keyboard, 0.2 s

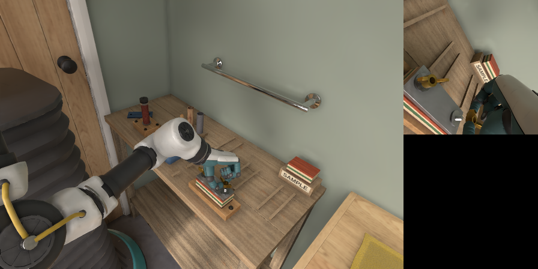R 86 481 425, 32 90 -30, 75 -4 66, 5, tips 17 32 106, 18 58 108, 7 44 67, -10 41 59, -21 41 54. Base. Camera 572, 2 59 81, 100 -4 0

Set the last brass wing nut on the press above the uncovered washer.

> d2 f3 w1 x2
